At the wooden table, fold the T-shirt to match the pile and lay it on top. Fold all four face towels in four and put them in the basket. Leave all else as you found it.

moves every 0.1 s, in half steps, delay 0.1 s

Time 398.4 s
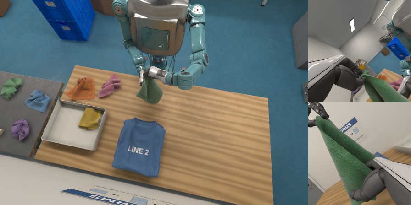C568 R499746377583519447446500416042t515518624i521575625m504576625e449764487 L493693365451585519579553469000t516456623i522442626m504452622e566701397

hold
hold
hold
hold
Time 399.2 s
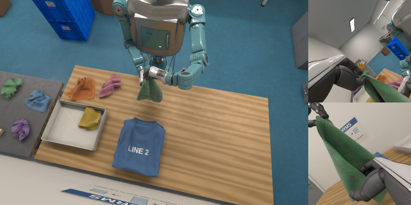C568 R499746377583519447446500416042t515518624i521575625m504576625e449764487 L493693365451585519579553469000t516456623i522442626m504452622e566701397

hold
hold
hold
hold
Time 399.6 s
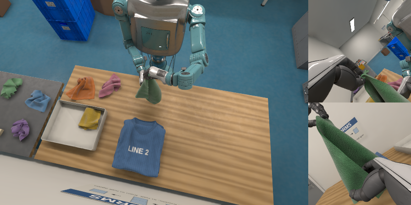C568 R499746377583519447446500416042t515518624i521575625m504576625e449764487 L493693365451585519579553469000t516456623i522442626m504452622e566701397

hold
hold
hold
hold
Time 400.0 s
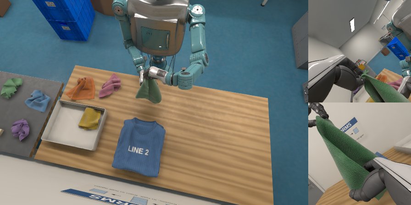C568 R499746377583519447446500416042t515518624i521575625m504576625e449764487 L493693365451585519579553469000t516456623i522442626m504452622e566701397

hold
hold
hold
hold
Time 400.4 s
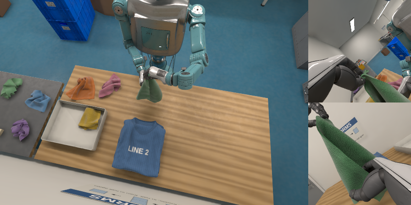C568 R499746377583519447446500416042t515518624i521575625m504576625e449764487 L493693365451585519579553469000t516456623i522442626m504452622e566701397

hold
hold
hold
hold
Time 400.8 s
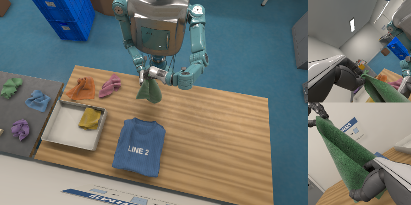C568 R499746377583519447446500416042t515518624i521575625m504576625e449764487 L493693365451585519579553469000t516456623i522442626m504452622e566701397

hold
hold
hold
R496502503t500502500i500499500m500498500
R491504506t500505500i500496500m500495500
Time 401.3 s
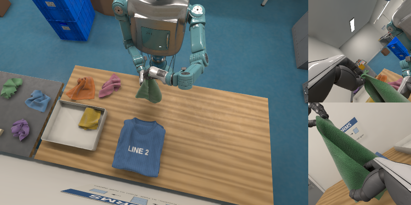C568 R499746377583519447446500416042t515518624i521575625m504576625e449764487 L493693365451585519579553469000t516456623i522442626m504452622e566701397

R489506506m500495500
R491506506t500505500i500496500m500495500
R495502503t500501500i500498500m500499500
Rt501509498i500494499m500497499
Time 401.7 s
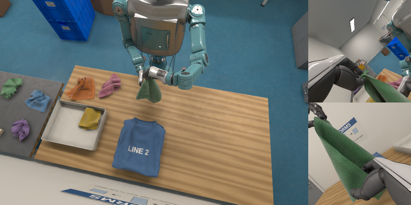C568 R497747378583520447446500416033t515523625i521572625m504570625e447765488 L493693365451585519579553469000t516456623i522442626m504452622e566701397

R500500500t500502500i500499500m500499500
Rt500506499i500497500m500498500
Rt501516496i499490498m500494499
Rt500501500i500497500m500496500
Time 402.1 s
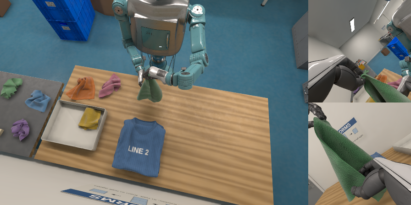C568 R497747379583519447446500416026t515527624i521569625m504568625e447765489 L493693365451585519579553469000t516456623i522442626m504452622e566701397

Rt501507498i500495499m500496499
Rt502517493i500488496m500493497
Rt499498502i500498501m500497501
Rt500502500i500498500m500498500
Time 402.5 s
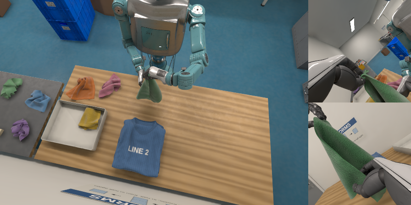C568 R497747379583520447446500416008t516538621i521560623m504563624e447765489 L493693365451585519579553469000t516456623i522442626m504452622e566701397

Rt501514494i499489496m500494498
Rt504532483i499478489m501487494
hold
Ri500480491
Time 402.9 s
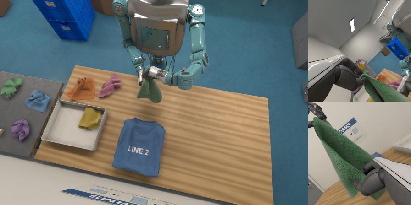C568 R497747379583520447446500416000t516543621i520556623m504556622e447765489 L493693365451585519579553469000t516456623i522442626m504452622e566701397

Rt505528485i501479491
Rt505528484m500491497
Rt505529483i501478489m500490496
Rt504530483i500477489m500489496
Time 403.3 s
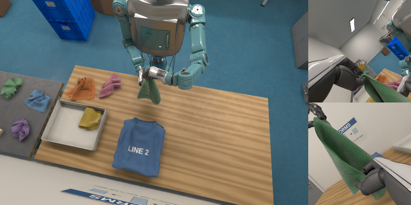C568 R497747379583519447446500416000t516544621i520557624m505556623e447765489 L493693365451585519579553469000t516456623i522442626m504452622e566701397

Ri499476489
hold
Rt504531482m500490495
Ri499475488
